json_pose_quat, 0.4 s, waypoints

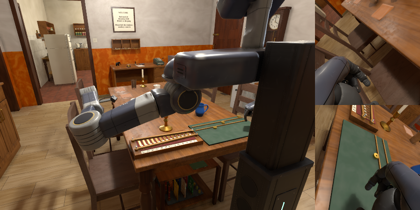R 377 -447 856, 0 0 -100, 41 91 0, 22, tips 15 21 124, 15 72 125, 6 44 74, -10 40 66, -22 40 59. L 498 469 933, 0 -1 -100, -99 15 0, 18, tips 15 -24 124, 15 -70 125, 6 -43 74, -10 -40 66, -21 -39 60. Base. Camera -413 464 1375, 88 -30 -36, -33 -94 -1
{"right": {"position": [0.377, -0.447, 0.856], "rotation": [0.001, 0.212, 0.977, 0.002], "gripper": 0.022, "thumb": [0.015, 0.021, 0.124], "index": [0.015, 0.072, 0.125], "middle": [0.006, 0.044, 0.074], "ring": [-0.010, 0.040, 0.066], "little": [-0.022, 0.040, 0.059]}, "left": {"position": [0.498, 0.469, 0.933], "rotation": [0.002, 0.652, -0.758, 0.002], "gripper": 0.018, "thumb": [0.015, -0.024, 0.124], "index": [0.015, -0.070, 0.125], "middle": [0.006, -0.043, 0.074], "ring": [-0.010, -0.040, 0.066], "little": [-0.021, -0.039, 0.060]}, "base": [0.000, 0.000, 0.000]}

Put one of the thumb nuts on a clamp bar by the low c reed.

{"right": {"position": [0.356, -0.535, 0.838], "rotation": [0.001, 0.140, 0.990, 0.001], "index": [0.015, 0.072, 0.126], "middle": [0.006, 0.043, 0.074], "ring": [-0.010, 0.040, 0.065], "little": [-0.021, 0.039, 0.059]}, "left": {"position": [0.498, 0.469, 0.932], "middle": [0.006, -0.044, 0.075]}}
